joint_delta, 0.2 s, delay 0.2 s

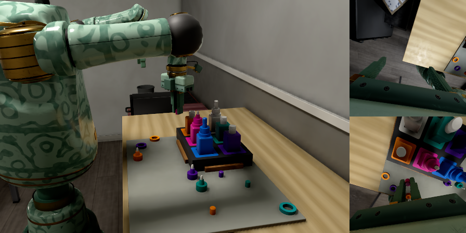R joints 101 6 -102 91 124 -94 82, 427 34 151, 0 0 -100, 51 -86 0, 13. L joints 125 87 -106 112 141 -126 70, 367 458 253, 1 0 -100, 0 -100 0, 110. Torso joints 367. Base. Camera 196 -868 449, 22 92 -33, 97 -24 -2

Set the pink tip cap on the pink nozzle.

R509557553445549408255487
